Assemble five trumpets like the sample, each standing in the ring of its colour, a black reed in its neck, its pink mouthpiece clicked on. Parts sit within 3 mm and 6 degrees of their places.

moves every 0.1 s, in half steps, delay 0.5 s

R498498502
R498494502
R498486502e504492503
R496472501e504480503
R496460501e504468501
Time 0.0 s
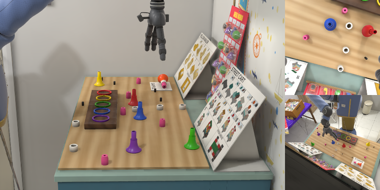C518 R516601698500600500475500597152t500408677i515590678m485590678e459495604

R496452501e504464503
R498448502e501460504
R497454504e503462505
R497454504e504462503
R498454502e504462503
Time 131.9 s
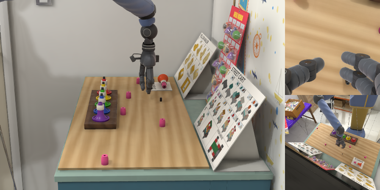C518 R511653734498600500483499599027t500474677i515524678m485524678e461522648

R512508511
R501502504
hold
R496498501500500500500
hold
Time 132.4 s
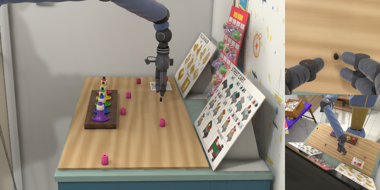C518 R526659745499600500496500600027t500474677i515524678m485524678e463530666

Rt500505500i500496500m500496500
R495506503t500506500m500495500
R493516505t500506500i500496500m500495500
R495524503t500506500i500496500m500495500
R498522502t500506500i500496500m500495500
R498518502t500506500i500496500m500495500
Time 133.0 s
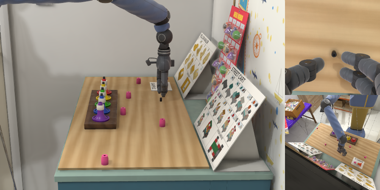C518 R527660746500600500496500600027t500475677i515524678m485524678e463531667

R496512501t500506500i500496500m500495500
Rt500506500i500496500m500495500e499506514
R498498500i500495500m500495500
Rt500500499i500501500m500495500
Rt500503499i500498499m500499500
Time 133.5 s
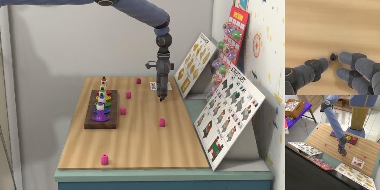C518 R526665746500600500496500600010t500485677i515518678m485516678e463535668

R498498502t500506498i500496498m500499499
hold
Ri500495498m500499499
hold
R496494501t500503499
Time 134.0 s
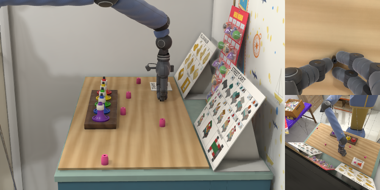C518 R526667746500600500496500600001t500489677i515516679m485509678e463535668

R496482499
R493470494
R478464479
R461464461e496470448
R447464440e494468423
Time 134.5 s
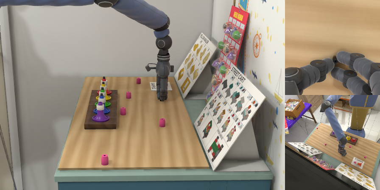C518 R526667746500600500496500600000t500491677i515516678m485508677e463535668

R435468427
R431470420
R428474422
R430472424e478480410
R430472424e475476415
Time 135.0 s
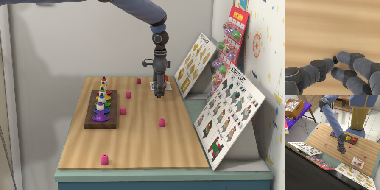C518 R519659738500600500496500600000t500491677i515516678m485508677e463528655

R430472424e471484412
R428472422e467488411
R429472420
R430472422498500502500
R430472422
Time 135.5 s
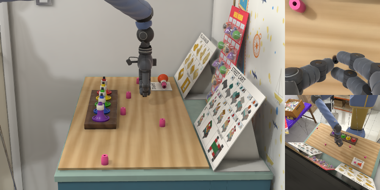C518 R501652717501600500496500600000t500491677i515516678m485508677e457521628

R430472422e452490414
R429472420e447492411
R432474425e446498415
R439476432e450498428
R447480442e452500435
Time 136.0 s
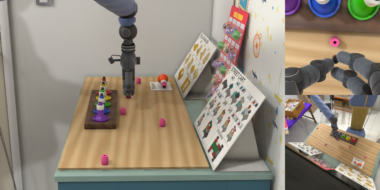C518 R483645695501600500496500600000t500491677i515516678m485508677e446517602

R458484455e460504447
R468492467e471506463
R479498481
R489500492
R495500497
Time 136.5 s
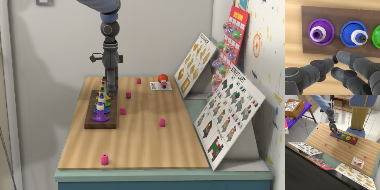C518 R467639676501600500496500600000t500491677i515516678m485508677e432515581

hold
hold
hold
R488506498500500498500
R481514494503500496500
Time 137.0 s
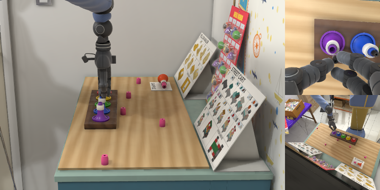C518 R462638670500600500496500600000t500491677i515516678m485508677e428516576

R485514495
R494508499
R500504502
R500502502
R498504502
